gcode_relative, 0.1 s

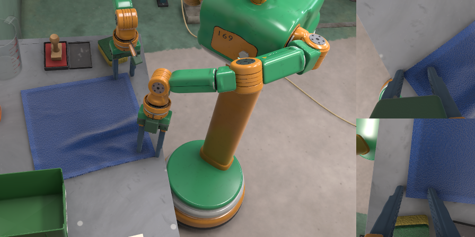R 262 -271 902, -2 -4 -100, 82 -58 0, 40. L 432 -50 899, 25 9 -96, 38 -93 1, 40. Camera 959 266 1910, -53 -25 -81, -56 82 11

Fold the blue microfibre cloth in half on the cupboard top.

T1 G91 G1 X-0.2 Y0.3 Z-1.3
T2 G91 G1 X-0.7 Y0.2 Z-0.3
